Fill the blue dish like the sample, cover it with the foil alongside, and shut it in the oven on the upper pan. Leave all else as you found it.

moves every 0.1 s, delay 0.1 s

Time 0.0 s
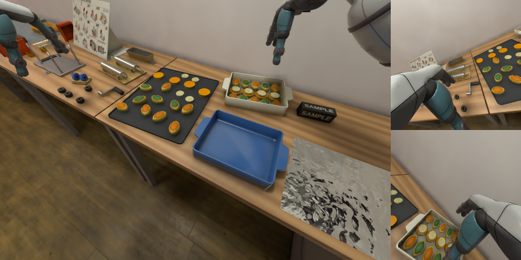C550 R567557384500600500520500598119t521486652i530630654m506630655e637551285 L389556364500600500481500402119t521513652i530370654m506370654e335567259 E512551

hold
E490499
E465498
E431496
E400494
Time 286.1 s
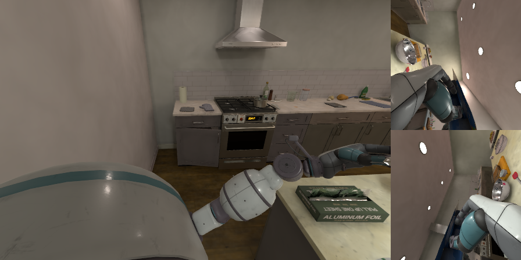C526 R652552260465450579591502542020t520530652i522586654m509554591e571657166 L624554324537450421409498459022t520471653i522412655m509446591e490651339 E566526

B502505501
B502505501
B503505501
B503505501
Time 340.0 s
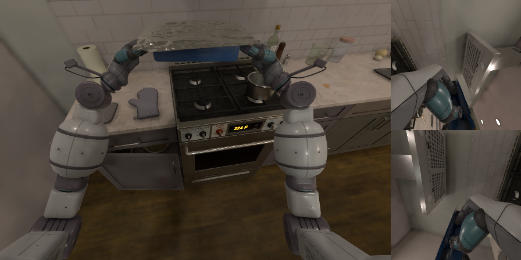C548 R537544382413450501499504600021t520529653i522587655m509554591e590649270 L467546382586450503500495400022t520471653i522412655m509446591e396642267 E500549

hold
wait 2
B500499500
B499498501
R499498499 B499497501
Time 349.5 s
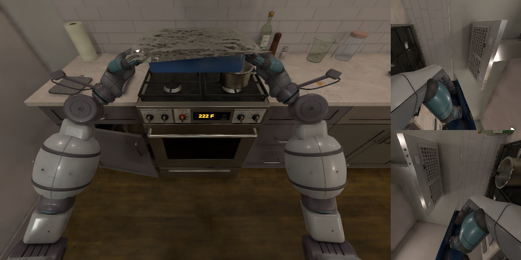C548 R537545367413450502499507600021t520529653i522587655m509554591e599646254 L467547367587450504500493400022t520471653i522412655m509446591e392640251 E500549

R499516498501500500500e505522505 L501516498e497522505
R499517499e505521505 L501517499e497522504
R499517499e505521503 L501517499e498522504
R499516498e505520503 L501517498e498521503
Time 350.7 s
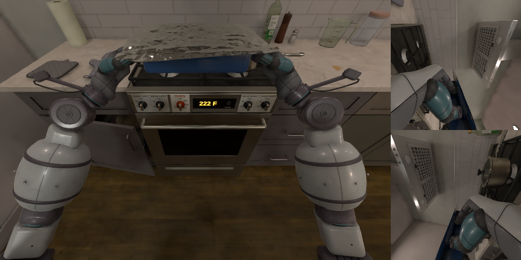C548 R537540357413451502499506600021t520529653i522587655m509554591e605642247 L467541357586450503500494400021t520471653i522412655m509446591e388637245 E500549

R499518499e504519501 L501518499e500520502
R499518499e504519501 L501518499e499520502
R499519499e504519501 L501519499e499520502
R499519499501500500500e504519501 L501519499e499521501
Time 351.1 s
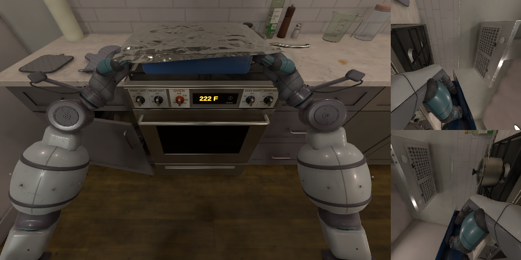C548 R537539355413451501499506600021t520529653i522587655m509554591e607642245 L467541355586450503500494400022t520471653i522412655m509446591e388637242 E500549

R499520499e504519500 L501520499e500521501
R499518499e505519501 L501519499501500500500e499520502
R499516499e506518502 L501517499e497519503
R499513499e507517504 L501513499e496518505
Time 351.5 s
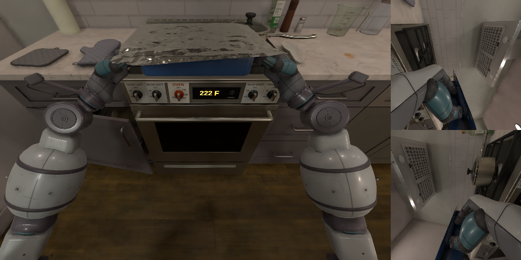C548 R537539353413451501498505600021t520529653i522587655m509554591e608640243 L467540353586450503500494400021t520471653i522412655m509446591e387636240 E500549

R499509499e507513504 L501509499e496514506
R499504499e507507503 L501504498e497508503
Re505501501 Le499503501
R499498498
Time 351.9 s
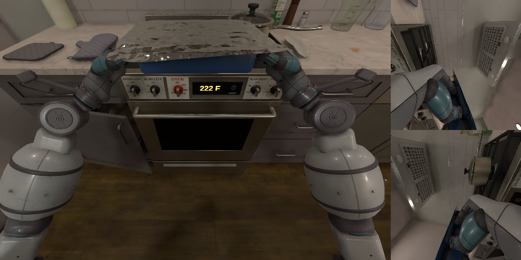C548 R537536351413451501498505600021t520529653i522587655m509554591e611639242 L467538351586450503500495400021t520471653i522412655m509446591e385635240 E500549

hold
R499499500500501501500
hold
hold
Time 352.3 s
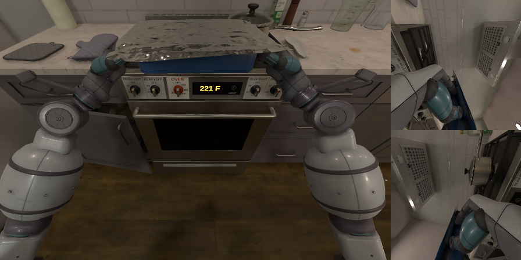C548 R537536351413450501499504600021t520529653i522587655m509554591e612639242 L467538351586450503500495400021t520471653i522412655m509446591e385635240 E500549

hold
R497499501500500498500 L498499502501500502500
R494499503500500495500 L494498504501500505500
R491498506500501493500 L490498507500501507500
R489498507500501491500 L488498508500501509500
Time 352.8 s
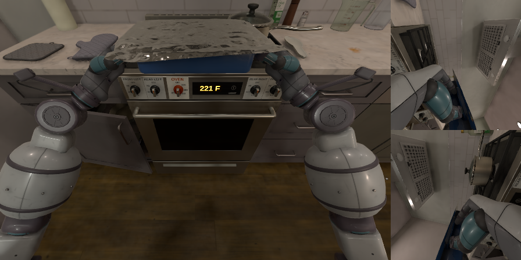C548 R536536351412453501498504600021t520529653i522587655m509554591e613638244 L466538352588453502500495400022t520471653i522412655m509446591e383634241 E500549

R486498508500500489500 L486498510500501511500
R485498509500500487500 L485498511500501512500
R484498509500500487500 L484498512501501513500
R484497509499500487500 L484498512501501513500
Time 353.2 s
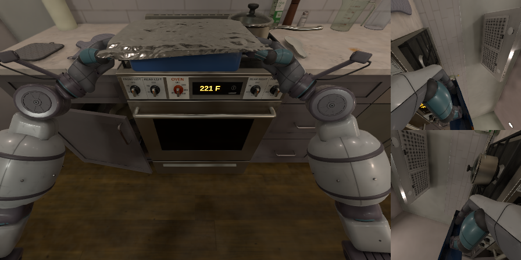C548 R530537355406467501500504600021t520529653i522587655m509554591e619632251 L460538356594466501499495400021t520471653i522412655m509446591e375626245 E500549

R484497510499500486500 L485498512500501513500
R484498511500501486500 L486498513500502514500
R485498512500501486500 L487498514501502514500
R485498512499500486500 L487497514501501514500
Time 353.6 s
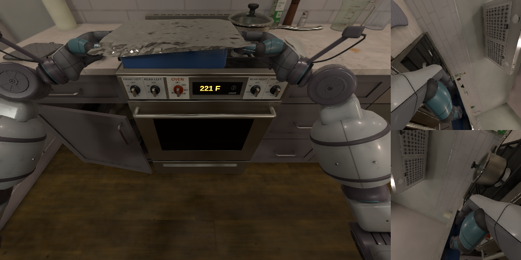C548 R524537360401485502501505600021t520529653i522587655m509554591e624623261 L453539361599484499498495400021t520471653i522412654m509446591e367616250 E500549

R485498512499500486500 L488498515500501514500
R485498512500500487500 L489498515501501514500
R486498513500501487500 L490498516501501513500
R486498514499501486500 L491498516501501513500
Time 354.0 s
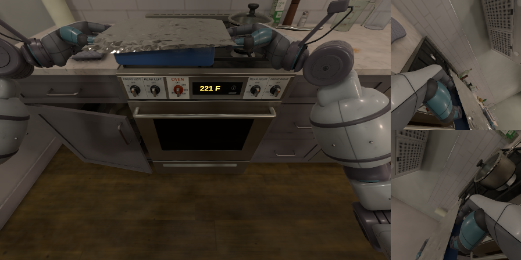C548 R518538365400504502502505600021t519529653i522587655m509554591e626614272 L447539368600504496497495400021t520471653i522412654m509446591e361606256 E500549

R486497514499500486500 L492498516501501514500
R486497514499500486500 L492498516501501514500
R486498515499500486500 L493498517501501514500
R486498515500500486500 L494499517501501514500
